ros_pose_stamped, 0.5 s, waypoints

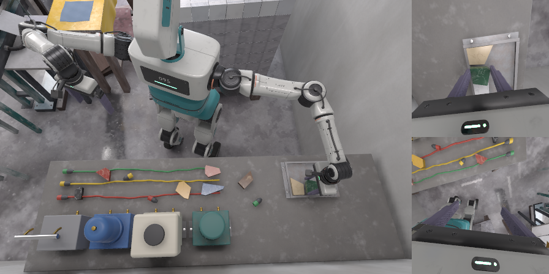R 330 -220 325, 0 0 -100, 0 -100 0, 128. L 236 722 60, 0 0 -100, -91 -41 0, 58. Camera 621 348 1120, -37 -13 -92, -37 93 2
right_pose: {position: {x: 0.3299, y: -0.2196, z: 0.3249}, orientation: {x: -1.000, y: 0.000, z: 0.000, w: 0.000}}
right_gripper: {position: 0.1280}
left_pose: {position: {x: 0.2356, y: 0.7220, z: 0.0595}, orientation: {x: -0.841, y: 0.541, z: 0.003, w: 0.000}}
left_gripper: {position: 0.0582}

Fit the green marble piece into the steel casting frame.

right_pose: {position: {x: 0.3298, y: -0.2197, z: 0.3251}, orientation: {x: -1.000, y: 0.000, z: 0.000, w: 0.000}}
left_pose: {position: {x: 0.2359, y: 0.7215, z: 0.0544}, orientation: {x: -0.839, y: 0.544, z: 0.003, w: 0.001}}
left_gripper: {position: 0.0483}
